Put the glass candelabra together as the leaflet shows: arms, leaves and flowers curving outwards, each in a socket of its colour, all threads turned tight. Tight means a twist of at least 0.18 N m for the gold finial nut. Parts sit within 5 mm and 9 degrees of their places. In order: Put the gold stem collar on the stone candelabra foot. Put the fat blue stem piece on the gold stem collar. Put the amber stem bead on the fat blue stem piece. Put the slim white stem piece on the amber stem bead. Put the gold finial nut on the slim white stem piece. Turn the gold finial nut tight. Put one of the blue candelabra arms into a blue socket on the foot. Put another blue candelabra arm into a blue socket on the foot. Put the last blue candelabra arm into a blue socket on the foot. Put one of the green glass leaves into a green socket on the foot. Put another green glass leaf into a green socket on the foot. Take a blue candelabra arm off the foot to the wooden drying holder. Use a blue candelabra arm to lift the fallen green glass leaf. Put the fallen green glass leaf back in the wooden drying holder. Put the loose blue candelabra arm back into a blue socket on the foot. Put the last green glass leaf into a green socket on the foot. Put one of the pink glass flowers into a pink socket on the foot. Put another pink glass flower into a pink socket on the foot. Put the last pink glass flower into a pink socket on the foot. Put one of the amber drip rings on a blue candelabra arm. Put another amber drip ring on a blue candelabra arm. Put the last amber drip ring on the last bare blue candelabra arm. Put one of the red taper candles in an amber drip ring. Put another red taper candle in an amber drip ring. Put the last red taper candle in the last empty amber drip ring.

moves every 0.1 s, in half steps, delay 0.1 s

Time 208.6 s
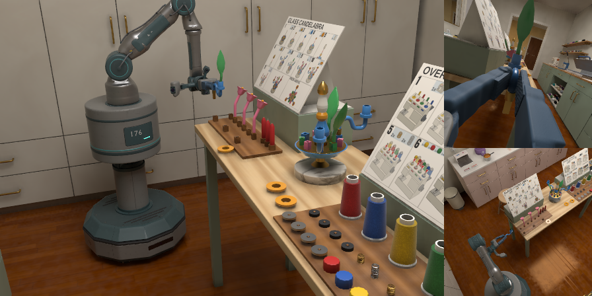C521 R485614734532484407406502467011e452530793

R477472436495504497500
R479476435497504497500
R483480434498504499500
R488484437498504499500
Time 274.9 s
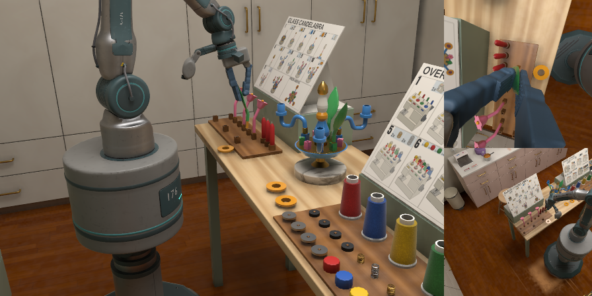C521 R514596604524597493403523489007e431477572

R542472384493520498500
R548472386494518495500
R555470388494516495500
R563468394496514493500
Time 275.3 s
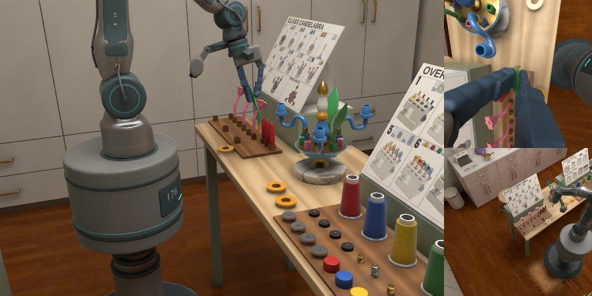C521 R523591581524596488403525500007e430477571

R572464404497510490500
R579468419499506488500
R577476436501504489500
R566488454500502492500
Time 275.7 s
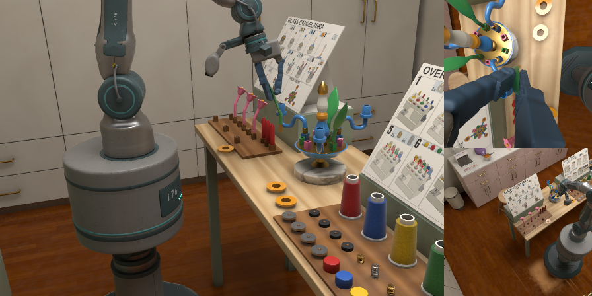C521 R537585563529595486405530506007e437477570

R549498469500502494500
R528502482
hold
hold
